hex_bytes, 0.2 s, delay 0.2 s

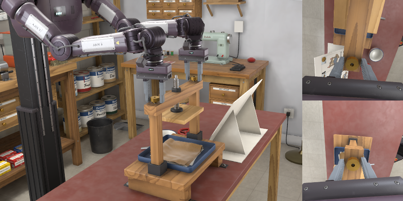R -2 386 1244, 0 100 0, -93 0 37, 41. L 158 386 1513, 0 100 0, -88 0 48, 41. Base. Camera 1476, -1 30 95, 100 4 0

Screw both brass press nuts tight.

800800800800800800FDA800800800800800800FDB800800800
